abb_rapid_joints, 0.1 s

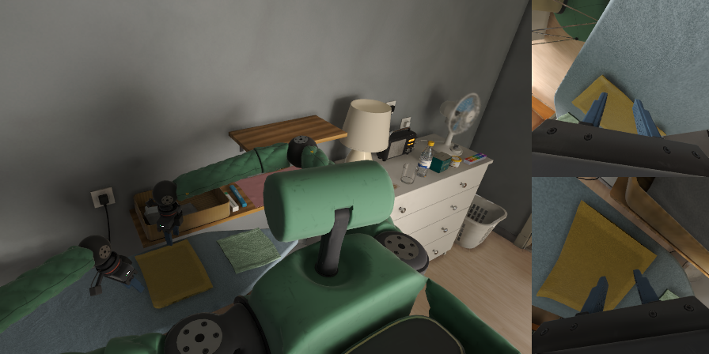R joints 95 15 -103 96 -89 79 33, 739 127 87, 3 -3 -100, 74 -67 4, 46. L joints 87 74 -99 127 96 -63 -6, 587 302 72, 0 -38 -93, 83 52 -22, 46. Torso joints 723. Base. Camera -256 344 975, 72 -45 -53, -50 -86 4
T_ROB_R: MoveAbsJ [94.6,15.0,-103.1,96.0,-89.4,78.5,32.8], vmax, fine, tool0;
T_ROB_R: g_MoveTo 45.7;
T_ROB_L: MoveAbsJ [87.0,73.7,-99.3,126.8,96.0,-63.3,-6.5], vmax, fine, tool0;
T_ROB_L: g_MoveTo 45.7;
Set_torso [723.1];
Set_base [0.0,0.0,0.0];

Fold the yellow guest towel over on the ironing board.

T_ROB_R: MoveAbsJ [93.7,18.2,-102.2,99.3,-90.2,75.8,26.6], vmax, fine, tool0;
T_ROB_R: g_MoveTo 49.7;
T_ROB_L: MoveAbsJ [87.0,72.1,-98.8,125.5,96.0,-64.3,-11.7], vmax, fine, tool0;
T_ROB_L: g_MoveTo 49.7;
